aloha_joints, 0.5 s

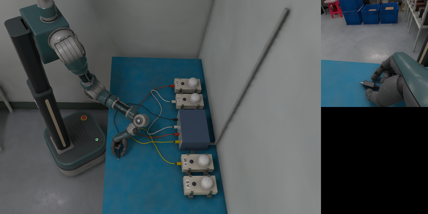R joints 13 -2 68 87 -64 -106 157, 102 -516 764, -40 -52 -75, -78 62 -1, 11, tips 15 28 124, 15 65 126, 6 44 74, -10 40 66, -21 39 60. Torso joints 749. Base. Camera -192 -1138 2224, 37 43 -82, 83 -55 9
[0.226, -0.027, 1.189, 1.525, -1.110, -1.846, 2.749, 0.12, 0.015, 0.028, 0.124, 0.015, 0.065, 0.126, 0.006, 0.044, 0.074, -0.010, 0.040, 0.066, -0.021, 0.039, 0.060, 0.749, 0.000, 0.000, 0.000]

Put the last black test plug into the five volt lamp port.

[0.247, -0.032, 1.217, 1.509, -1.133, -1.816, 2.746, 0.11, 0.015, 0.029, 0.125, 0.015, 0.065, 0.126, 0.006, 0.044, 0.074, -0.010, 0.041, 0.066, -0.021, 0.039, 0.060, 0.748, 0.000, 0.000, 0.000]
